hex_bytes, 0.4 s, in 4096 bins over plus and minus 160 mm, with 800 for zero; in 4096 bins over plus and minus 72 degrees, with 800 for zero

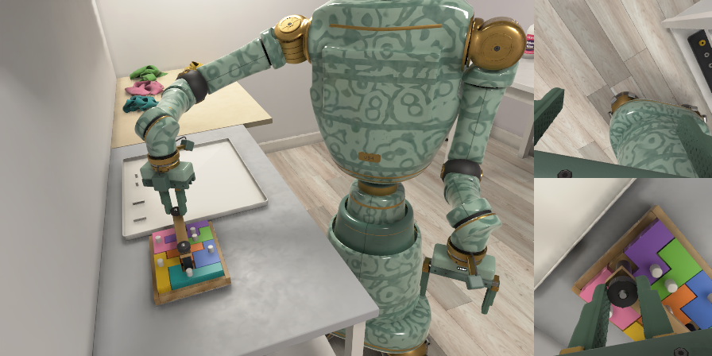R -257 510 749, 0 100 0, 97 0 -23, 27. L 356 664 572, 0 100 0, -89 0 45, 110. Base. Camera 1373, -4 51 86, 100 7 0

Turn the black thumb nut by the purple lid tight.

8087F78027FD80C82DCB2800800800800800800000800800800
